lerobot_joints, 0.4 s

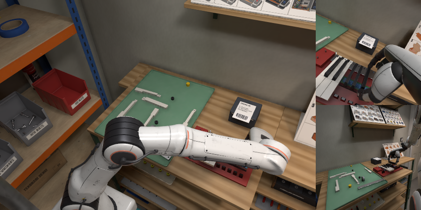R joints 60 28 86 27 73 -93, 510 -434 956, 6 27 -96, 100 -7 5, 55, tips 22 15 176, 21 117 178, 9 64 89, -14 60 80, -31 59 73. Torso joints 443. Base. Camera -86 -450 1801, 58 38 -71, 47 -88 -9
{"j1.pos": 59.7, "j2.pos": 28.2, "j3.pos": 85.6, "j4.pos": 26.5, "j5.pos": 73.3, "j6.pos": -92.7, "grip.pos": 40, "thumb_x.pos": 21.7, "thumb_y.pos": 14.9, "thumb_z.pos": 176.5, "index_x.pos": 21.1, "index_y.pos": 117.4, "index_z.pos": 178.0, "middle_x.pos": 8.9, "middle_y.pos": 64.4, "middle_z.pos": 89.0, "ring_x.pos": -14.4, "ring_y.pos": 59.9, "ring_z.pos": 79.7, "little_x.pos": -31.2, "little_y.pos": 59.4, "little_z.pos": 72.5, "t1.pos": 443.1, "forward.pos": 0.0, "left.pos": 0.0, "turn_left.pos": 0.0}

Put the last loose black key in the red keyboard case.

{"j1.pos": 59.5, "j2.pos": 28.6, "j3.pos": 86.5, "j4.pos": 27.3, "j5.pos": 72.5, "j6.pos": -93.6, "grip.pos": 29, "thumb_x.pos": 21.9, "thumb_y.pos": 24.4, "thumb_z.pos": 175.9, "index_x.pos": 22.0, "index_y.pos": 107.7, "index_z.pos": 177.2, "middle_x.pos": 8.9, "middle_y.pos": 64.4, "middle_z.pos": 88.9, "ring_x.pos": -14.7, "ring_y.pos": 60.3, "ring_z.pos": 79.3, "little_x.pos": -30.5, "little_y.pos": 58.9, "little_z.pos": 72.8, "t1.pos": 443.1, "forward.pos": -0.1, "left.pos": -0.1, "turn_left.pos": 0.0}
